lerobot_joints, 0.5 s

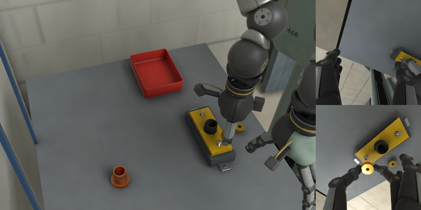R joints 138 2 -123 103 -49 39 -22, 466 28 87, 1 0 -100, -83 -56 -1, 23, tips 0 -23 145, 23 80 144, 0 18 146, -23 79 145. L joints 144 27 -129 98 -75 44 -119, 523 200 183, 0 0 -100, 0 -100 0, 126, tips 0 76 145, 23 -74 147, 0 -74 147, -23 -74 147. Torso joints 603. Base. Camera 958 329 785, -44 -50 -74, -76 65 2
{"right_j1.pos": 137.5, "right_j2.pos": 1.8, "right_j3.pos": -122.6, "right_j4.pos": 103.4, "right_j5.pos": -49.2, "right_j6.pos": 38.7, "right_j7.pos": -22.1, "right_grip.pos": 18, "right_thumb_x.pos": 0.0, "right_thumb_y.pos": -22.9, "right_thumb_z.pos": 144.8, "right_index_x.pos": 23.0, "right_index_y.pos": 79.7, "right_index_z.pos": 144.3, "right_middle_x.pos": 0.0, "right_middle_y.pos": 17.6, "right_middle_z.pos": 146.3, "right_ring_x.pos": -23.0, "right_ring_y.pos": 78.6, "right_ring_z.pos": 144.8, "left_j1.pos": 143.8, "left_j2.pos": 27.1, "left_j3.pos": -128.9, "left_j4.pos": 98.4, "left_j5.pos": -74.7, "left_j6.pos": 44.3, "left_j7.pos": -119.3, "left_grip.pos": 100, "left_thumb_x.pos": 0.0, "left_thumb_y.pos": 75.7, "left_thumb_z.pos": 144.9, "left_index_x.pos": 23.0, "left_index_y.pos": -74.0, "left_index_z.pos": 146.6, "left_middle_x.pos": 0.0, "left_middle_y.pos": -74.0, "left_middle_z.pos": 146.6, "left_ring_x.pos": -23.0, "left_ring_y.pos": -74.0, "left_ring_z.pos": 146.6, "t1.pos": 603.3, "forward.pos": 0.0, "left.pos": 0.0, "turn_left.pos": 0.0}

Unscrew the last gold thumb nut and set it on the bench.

{"right_j1.pos": 132.3, "right_j2.pos": -1.6, "right_j3.pos": -115.4, "right_j4.pos": 109.7, "right_j5.pos": -50.7, "right_j6.pos": 30.7, "right_j7.pos": 3.9, "right_grip.pos": 6, "right_thumb_x.pos": 0.0, "right_thumb_y.pos": -16.4, "right_thumb_z.pos": 142.7, "right_index_x.pos": 23.0, "right_index_y.pos": 78.2, "right_index_z.pos": 145.3, "right_middle_x.pos": 0.0, "right_middle_y.pos": 5.8, "right_middle_z.pos": 142.4, "right_ring_x.pos": -23.0, "right_ring_y.pos": 77.8, "right_ring_z.pos": 145.1, "left_j1.pos": 143.9, "left_j2.pos": 27.0, "left_j3.pos": -129.0, "left_j4.pos": 98.2, "left_j5.pos": -74.8, "left_j6.pos": 44.4, "left_j7.pos": -119.4, "left_grip.pos": 100, "left_thumb_x.pos": 0.0, "left_thumb_y.pos": 75.7, "left_thumb_z.pos": 144.9, "left_index_x.pos": 23.0, "left_index_y.pos": -74.0, "left_index_z.pos": 146.6, "left_middle_x.pos": 0.0, "left_middle_y.pos": -74.0, "left_middle_z.pos": 146.6, "left_ring_x.pos": -23.0, "left_ring_y.pos": -74.0, "left_ring_z.pos": 146.6, "t1.pos": 602.2, "forward.pos": 0.0, "left.pos": 0.1, "turn_left.pos": 0.0}
